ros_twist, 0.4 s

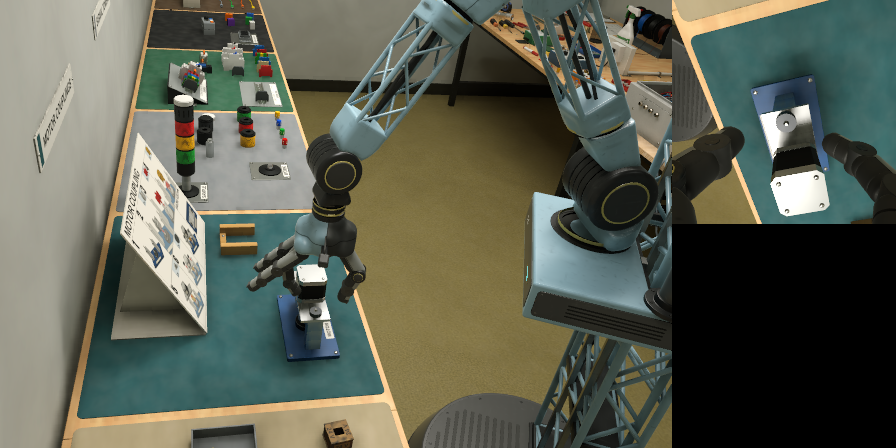R 553 248 165, 0 0 -100, 98 18 0, 71, tips 0 -49 176, 30 125 156, 0 46 178, -30 124 157. Camera 350 1155 930, 17 -82 -55, -96 -27 10

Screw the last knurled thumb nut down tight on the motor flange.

twist: {linear: {x: -0.049, y: 0.001, z: 0.170}, angular: {x: 0.00, y: 0.00, z: 0.00}}
gripper: {position: 0.071}
thumb: {thumb_x: 0.000, thumb_y: 0.000, thumb_z: 0.000}
index: {index_x: 0.000, index_y: 0.000, index_z: 0.000}
middle: {middle_x: 0.000, middle_y: 0.000, middle_z: 0.000}
ring: {ring_x: 0.000, ring_y: 0.000, ring_z: 0.000}
